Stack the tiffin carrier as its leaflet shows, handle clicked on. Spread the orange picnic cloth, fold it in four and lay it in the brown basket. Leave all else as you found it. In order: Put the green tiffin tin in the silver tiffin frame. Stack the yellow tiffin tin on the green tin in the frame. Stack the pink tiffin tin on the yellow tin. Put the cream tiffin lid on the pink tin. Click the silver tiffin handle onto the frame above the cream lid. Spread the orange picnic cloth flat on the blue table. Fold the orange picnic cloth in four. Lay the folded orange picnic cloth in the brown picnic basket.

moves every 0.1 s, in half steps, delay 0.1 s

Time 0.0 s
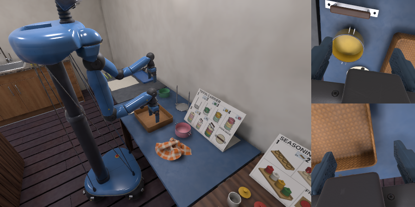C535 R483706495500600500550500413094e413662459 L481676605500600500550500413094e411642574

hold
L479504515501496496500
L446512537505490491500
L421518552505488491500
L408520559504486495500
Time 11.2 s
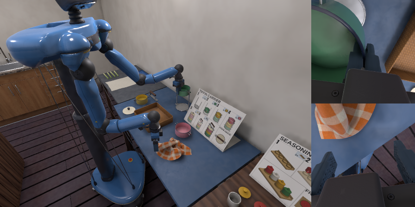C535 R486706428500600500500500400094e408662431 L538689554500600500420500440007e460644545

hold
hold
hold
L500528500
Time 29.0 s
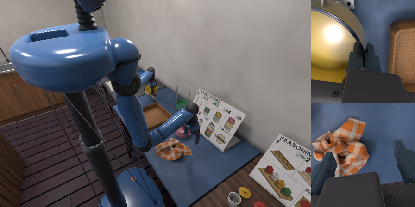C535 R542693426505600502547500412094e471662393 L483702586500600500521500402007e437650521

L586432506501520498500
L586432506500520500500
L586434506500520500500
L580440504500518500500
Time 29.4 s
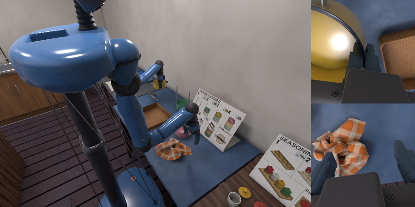C535 R542693426505600502547500412094e471662393 L504685588500600499503499400007e453637529

L571446506501516498500
L559454504502514499500
L543464502502510499500
L531472501501508498500
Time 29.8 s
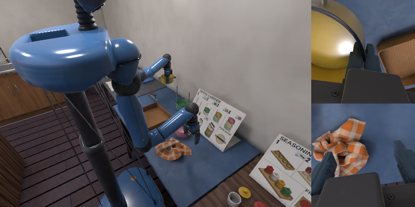C535 R542693426505600502547500412094e471662393 L518675588500600499492499400007e462628533

L516484502
hold
hold
L516498465502522501500
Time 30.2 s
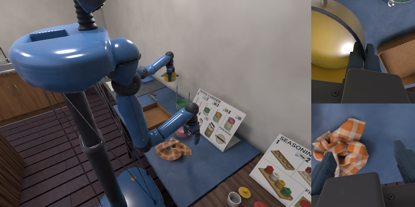C535 R542693426505600502547500412094e471662393 L522672588501600499489499401007e465624534

L534498431502546501500
L545498407502560501500
L550498398502564501500
L546500403499562502500
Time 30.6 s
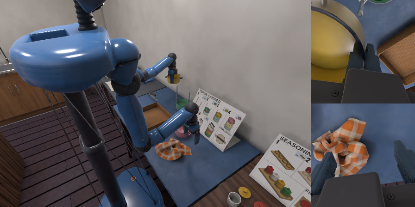C535 R542693426505600502547499412094e471662393 L528672576501600500460500408007e467629527

L540502418499556502500
L530514438500542500500
L520528458501530498500
L510542478501516498500
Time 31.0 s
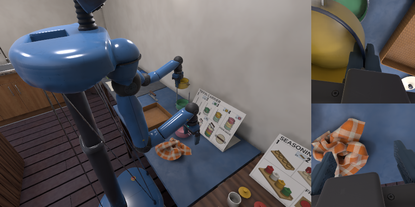C535 R542693426505600502547500412094e472662393 L538674556500600501424500435007e470632516

L502552492
L501546498
L500530500
L500514500
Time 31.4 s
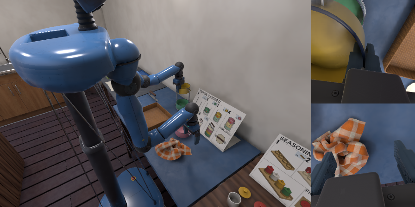C535 R542693426505600502547500412094e471662393 L539684554500600500422500438007e469634515

L500502500500500500500
hold
hold
hold
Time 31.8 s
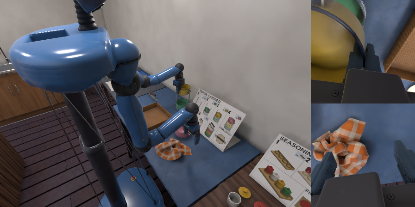C535 R542693426505600502547500412094e471662393 L539686554500600500422500438007e469634515

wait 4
L498502499
L498506499
L498510499
L501510498501500498500
L501508498
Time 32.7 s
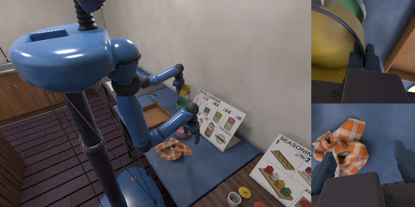C535 R542693426505600502547500412094e471662393 L538688554500600500422500438007e469634515

L500508500
hold
hold
hold
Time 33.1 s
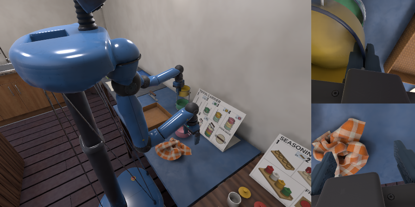C535 R542693426505600502547500412094e471662393 L539689554500600500422500438007e469634515

L498526499
L499556498
L501570498
L502572501
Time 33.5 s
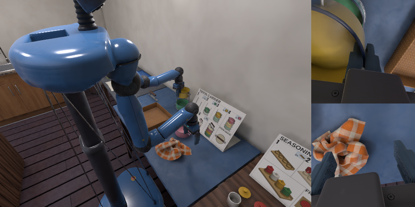C535 R542693426505600502547500412094e471662393 L538698554500600500422500438007e469634515

L500566500
L500554500
L500540500
L500526500
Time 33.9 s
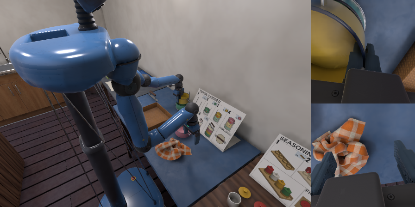C535 R542693426505600502547500412094e471662393 L539712554500600500422500438007e472630516

L500512500
hold
hold
R505500505500528500500 L500500500500500500540
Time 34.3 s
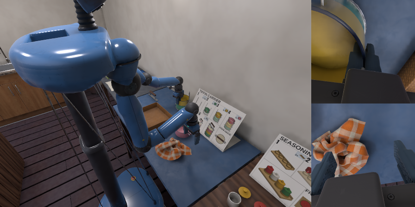C535 R542693426505600502547500412094e471662393 L539714554500600500422500438007e472630517

R510502509501556502500 L500502500500500500540
R513504512501566502500 L500500500500500500540
R515504515501572502500 L500500500500500500540
R512502516501574502500 L498500499500500500540
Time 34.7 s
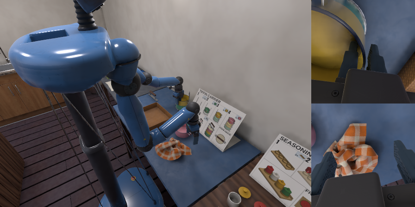C535 R544694428504600501514500401094e474661394 L539715554500600500422500438027e473629517

R513502514501574502500 L498494499500500500540
R513504514501574502500 L500470500500500500539
R513502514501574502500 L500446500
R513502514502574501500 L495442496
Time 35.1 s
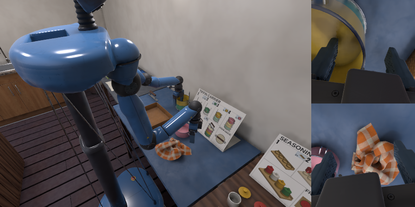C535 R547695431502600500458501409094e478661397 L539712554500600500422500438084e471631516

R513502514502572501500 L488448490
R511502512501566502500 L472460475
R509502511501558502500 L453474462
R508502509500544500500 L447482458
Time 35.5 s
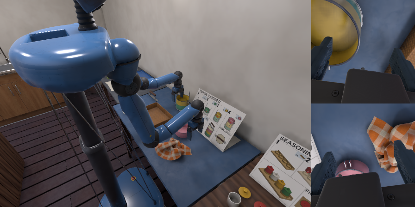C535 R550695434501600500417501445094e482660399 L536700551501600500422501438094e465638513

R505500505500532500500 L453484462
R501500502 L463488469
R499500502500504500500 L475492478
L486496490
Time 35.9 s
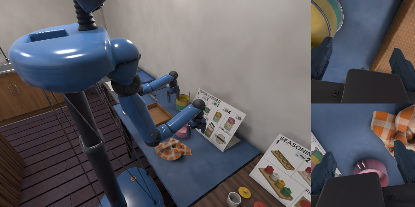C535 R552696435500600500406500467094e484660400 L526697543501600501422501438094e455648506

hold
hold
hold
B500501501
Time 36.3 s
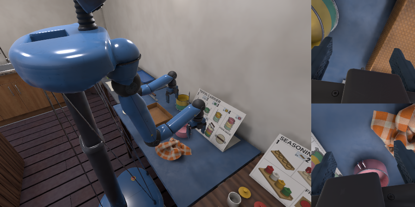C535 R552696436500600500405500468094e484660400 L524696542500600500422500438094e453649505

B501508510
B503521527
R498498506 B504535543
B505544553
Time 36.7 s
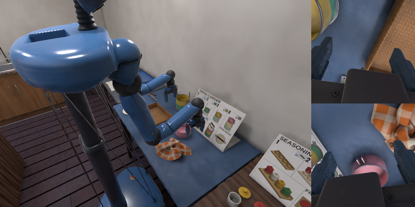C535 R549696447500600501407500462094e482660412 L516696552500600501425501434094e444649515

B505548557
B505545554
B504535544
B502521528
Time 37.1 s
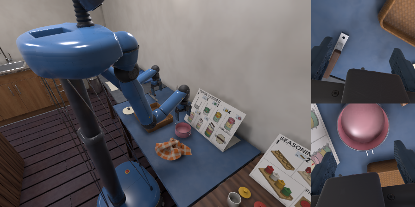C535 R536696486501600499414500449094e477660435 L486697584500600500436500423094e426649532

hold
hold
hold
hold
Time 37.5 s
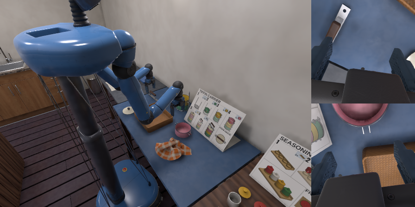C535 R530696494501600500417500445094e474660443 L476696590500600500440500420094e418649537

hold
hold
hold
hold
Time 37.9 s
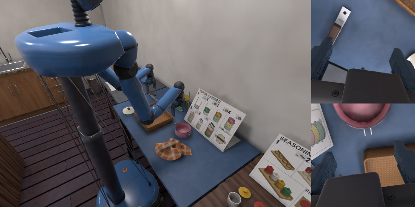C535 R531696495501600500417500445094e474660443 L477697591500600500440500420094e418649537

hold
hold
R523526492500500500460
R544552485500500500460
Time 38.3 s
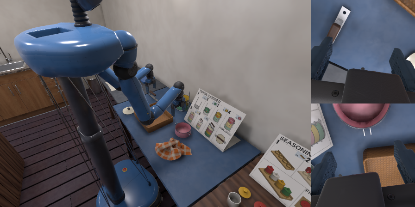C535 R532697494500600500417500445094e475659442 L477696590500600500440500420094e418649537

R560566480500500500460
R568572474
R563574474500500500463
R554572480
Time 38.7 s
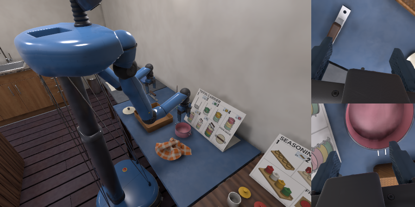C535 R545712489499600500417499445066e481658444 L477696591500600500440500420094e418649537

R533566487
R514558494
R505544497
R502528501
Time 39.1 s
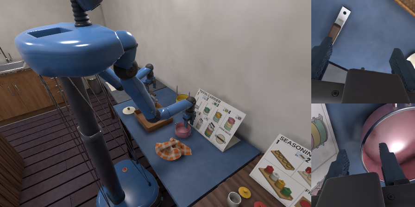C535 R551726486499600499417499445050e485657444 L477696590500600500440500420094e418649537

R500514500
hold
hold
hold
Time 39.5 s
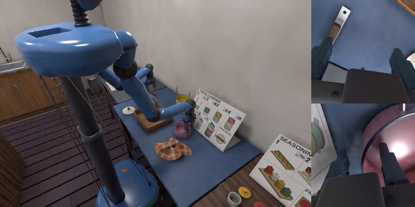C535 R551729486500600500417499445050e485657445 L477696591500600500440500420094e418649537

hold
hold
hold
R499498502
hold
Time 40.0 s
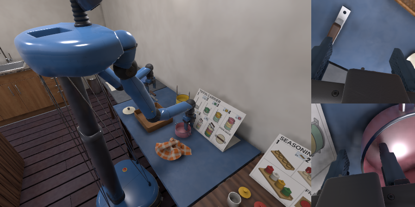C535 R551729486500600500417500445050e485657445 L477696591500600500440500420094e418649537

hold
hold
R500500500500498500460
R500500500500498500460
R498500499500500500460
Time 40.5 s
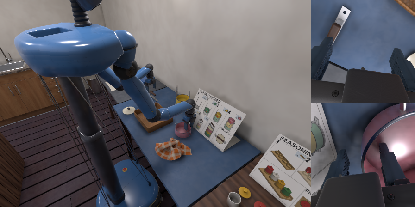C535 R551729487500600500417500444050e485657445 L477696591500600500440500420094e418649537

hold
R500500500500500500460
hold
hold
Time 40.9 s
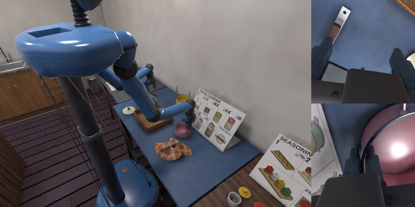C535 R551729487500600500417500444010e485657445 L477696591500600500440500420094e418649537

hold
hold
hold
R498484501
R497456503
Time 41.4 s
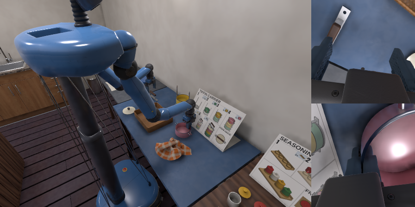C535 R551729487500600500417500444007e485657445 L477696591500600500440500420094e418649537

R498432516501482498500
R493422533500452494500
R489422547500430492500
R487424554500422494500
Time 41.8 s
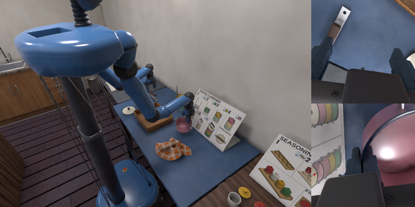C535 R550714492504600500434503425007e483657445 L477696590500600500440500420094e418649537

R488424557498422493500
R487426559498424491500
R487426559500424492500
R487424559500422492500
